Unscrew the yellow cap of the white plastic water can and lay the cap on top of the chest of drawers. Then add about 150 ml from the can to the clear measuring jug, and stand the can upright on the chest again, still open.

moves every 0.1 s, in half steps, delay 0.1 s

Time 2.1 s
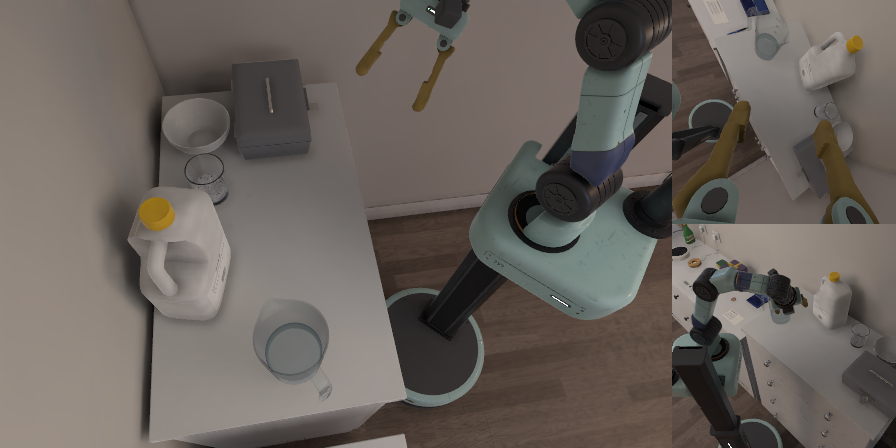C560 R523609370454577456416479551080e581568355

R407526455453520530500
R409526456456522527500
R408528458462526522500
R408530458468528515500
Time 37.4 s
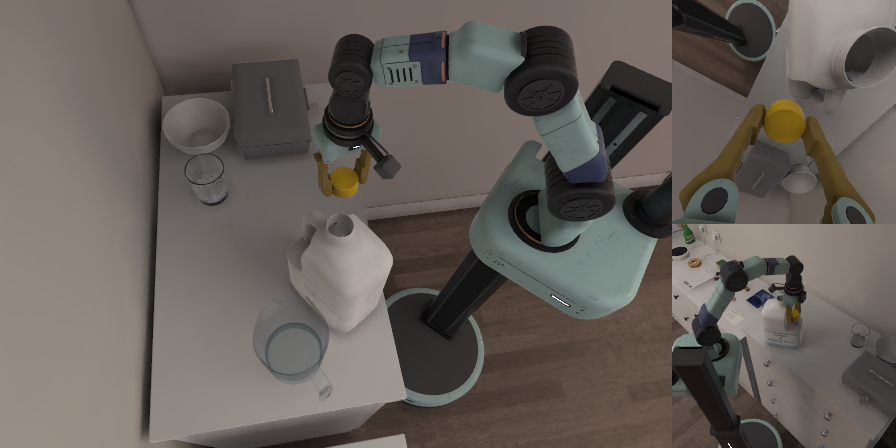C560 R511645355502600499408501462046e559576347

R511602539502548494500
R510604536501548496500
R506604535502546499500
R501604532504542501500
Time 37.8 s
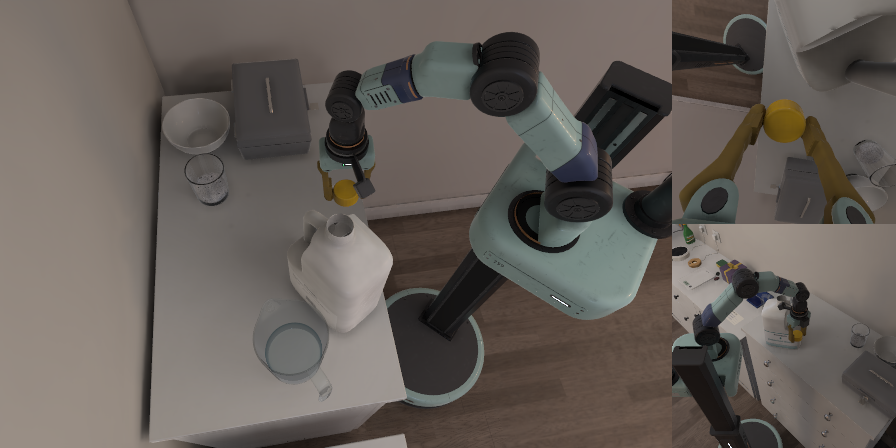C560 R513667364505600498400505498046e553583353

R495604530503540503500
R489600530505536506500
R486584527504528507500
R484564520504520507500
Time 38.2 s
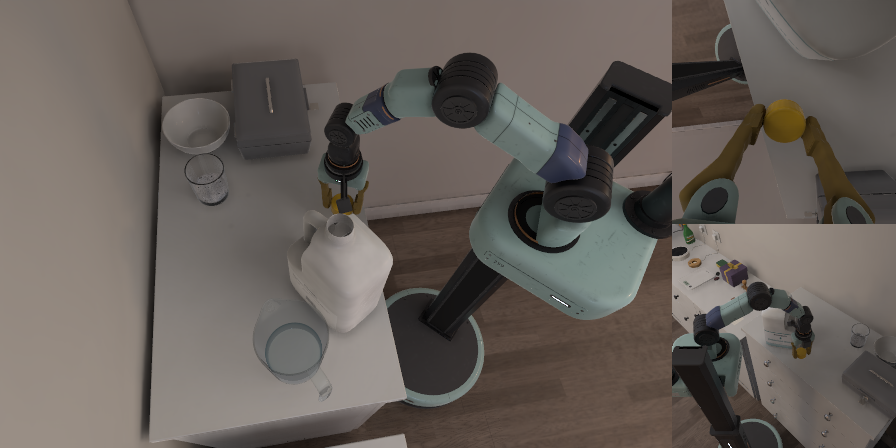C560 R513689371504600498404504527046e546596358

R488544511503510505500
R494530505503504503500
R498520499501502502500
R501516498500500500516
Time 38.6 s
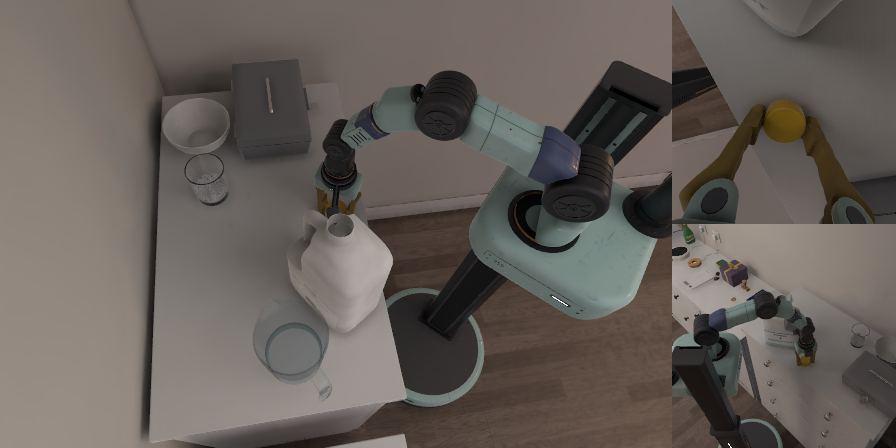C560 R510699374500600500407500537046e544605361

R500510500500500500500
hold
hold
hold
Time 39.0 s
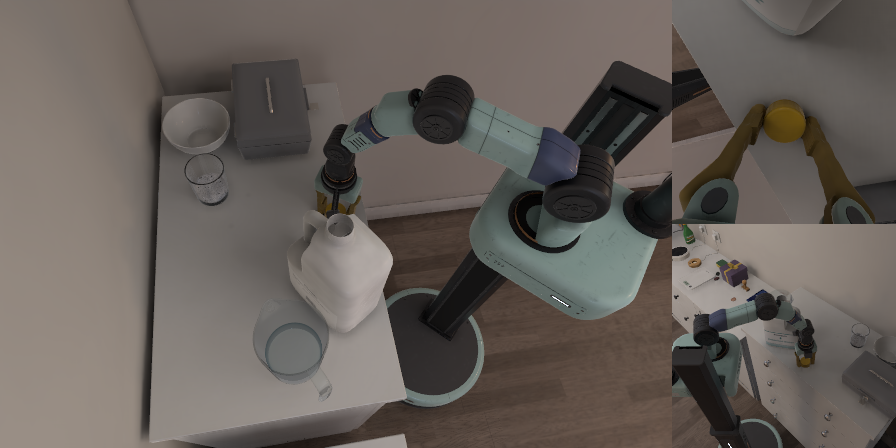C560 R510701374500600500407500537046e543606361

hold
hold
hold
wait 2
R496500501
